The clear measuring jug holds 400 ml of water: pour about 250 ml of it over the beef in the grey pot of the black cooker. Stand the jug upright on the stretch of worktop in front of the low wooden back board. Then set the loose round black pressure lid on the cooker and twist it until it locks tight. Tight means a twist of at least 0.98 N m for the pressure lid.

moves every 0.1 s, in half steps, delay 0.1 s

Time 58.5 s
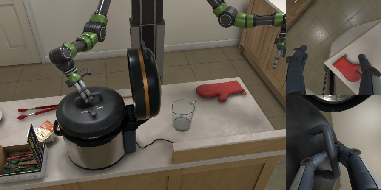C541 R431714483555541427502412452000t500493641i512498642m488496642e428689597 L689739587506600496440500420126t500575645i512426647m488426647e623697648

R499506506
R499506506
R499506506
R499506506
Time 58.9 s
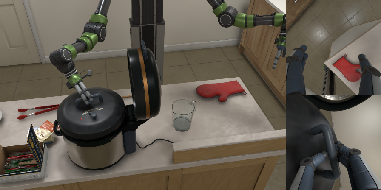C541 R431717484555541427502412452000t500493641i512498642m488496642e428690598 L689739587506600496440500420126t500575645i512426647m488426647e623697648

R499506506
R499506506
R499506506
R499506506
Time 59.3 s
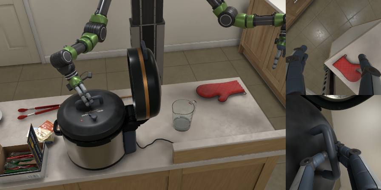C541 R431719484555541427502412452000t500493641i512498642m488496642e429690598 L689739587506600496440500420126t500575645i512426647m488426647e623697648

R499506506
R497508507m500484490
R498508508
Rt500522486
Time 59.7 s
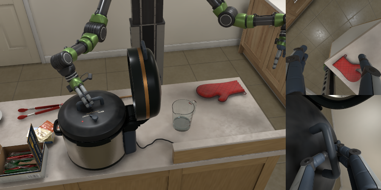C541 R431721483555541427502412452000t500495641i512498642m488496643e429690598 L689739587506600496440500420126t500575645i512426647m488426647e623697648

R500492507i500487492
Rt500522486i500486492
hold
hold
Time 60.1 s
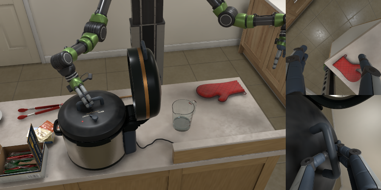C541 R431721483555542427502413451000t500495641i512498642m488496643e429690597 L689739587506600496440500420126t500575645i512426647m488426647e623697648

hold
R498492508
Rm500483490
hold
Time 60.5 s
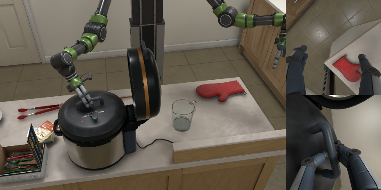C541 R431721483555541427502412452000t500495641i512498642m488496643e429690598 L689739587506600496440500420126t500575645i512426647m488426647e623697648

hold
hold
Rm500483489
hold
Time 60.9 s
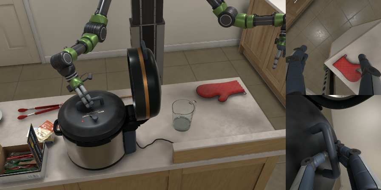C541 R431721483555541427502412452000t500495641i512498642m488496643e429690598 L689739587506600496440500420126t500575645i512426647m488426647e623697648

hold
hold
hold
hold
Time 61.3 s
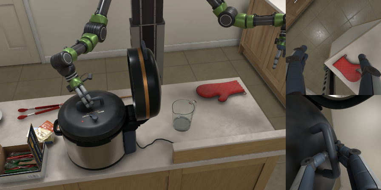C541 R431721483555541427501412452000t500495641i512498642m488496643e429690598 L689739587506600496440500420126t500575645i512426647m488426647e623697648

hold
hold
hold
hold
